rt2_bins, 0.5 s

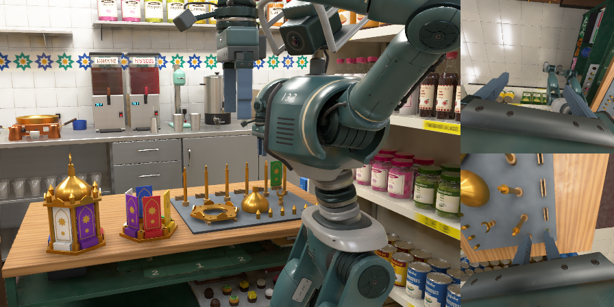R -14 -731 195, 0 1 -100, 25 -97 -1, 26. L 305 359 484, 0 0 -100, 0 -100 0, 110. Base. Camera 429 1016 538, -17 -97 -19, -99 17 -1

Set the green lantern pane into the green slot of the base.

0 71 94 112 128 128 113 195 128 128 128 128 128 128 0 128 128 128
